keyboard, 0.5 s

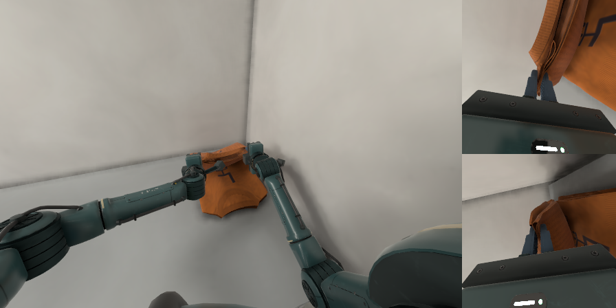R 74 411 588, -18 32 93, 10 95 -31, 8. L -131 413 520, -14 32 94, 11 95 -31, 9. Base. Head -18 36. Camera 577, 0 59 81, 100 0 0

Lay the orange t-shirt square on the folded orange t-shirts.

R> d12 f31 s33 k3 q1 l1 x2 L> d12 f31 s33 k3 q1 l1 x3
